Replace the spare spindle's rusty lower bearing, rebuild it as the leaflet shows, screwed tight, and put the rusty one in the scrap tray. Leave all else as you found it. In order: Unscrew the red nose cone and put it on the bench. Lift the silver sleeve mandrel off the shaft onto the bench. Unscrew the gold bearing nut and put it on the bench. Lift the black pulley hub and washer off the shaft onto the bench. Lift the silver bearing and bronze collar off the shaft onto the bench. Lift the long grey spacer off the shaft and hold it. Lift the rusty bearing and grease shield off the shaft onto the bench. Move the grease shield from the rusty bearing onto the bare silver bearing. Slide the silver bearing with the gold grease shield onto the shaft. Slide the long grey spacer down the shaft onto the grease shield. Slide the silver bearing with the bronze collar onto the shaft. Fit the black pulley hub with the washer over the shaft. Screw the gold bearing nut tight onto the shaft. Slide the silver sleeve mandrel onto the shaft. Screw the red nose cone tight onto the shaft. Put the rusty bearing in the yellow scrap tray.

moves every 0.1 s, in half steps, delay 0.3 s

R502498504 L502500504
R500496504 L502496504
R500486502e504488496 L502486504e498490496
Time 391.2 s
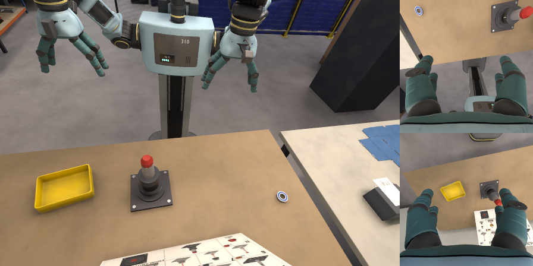C546 R425575366500600500600500505112t519434631i519566631m481566631r481434631e404547434 L526575364500600500400500495112t519566631i519434631m481434631r481566631e544551432

R500470502e502472496 L500470504e498474496
R502452502e504456496 L500454504e498458496
R502440504e506450494 L502440504e490456492
R502434504e510448494 L502436504e486456492
R500436504e508448494 L500436504e486456492
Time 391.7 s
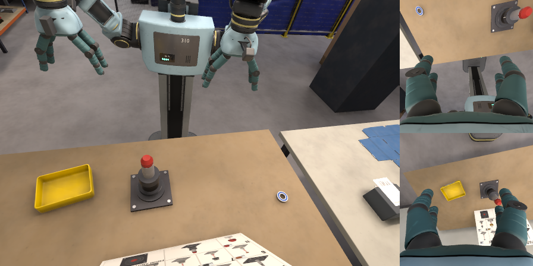C546 R425573365500600500600500505112t519434631i519566631m481566631r481434631e404545434 L526573364500600500400500495112t519566631i519434631m481434631r481566631e544549432

R500442504e506448496 L500444504e492452494
R500446502e502450496 L500446504e496452496
R502446504e504450496 L502446504e496450496
R502448504e502450496 L502448504e498450498
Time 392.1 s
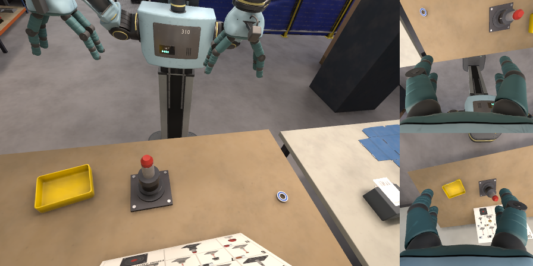C546 R425562366500600500600500505112t519434631i519566631m481566631r481434631e405536434 L526562364500600500400500495112t519566631i519434631m481434631r481566631e543541431

R502448504e502450496 L502450504e500450498
R500446504e504450496 L502448504e498452496
R500446502e504450496 L502446504e498452496
R502452502e500448498 L502452504e504448500
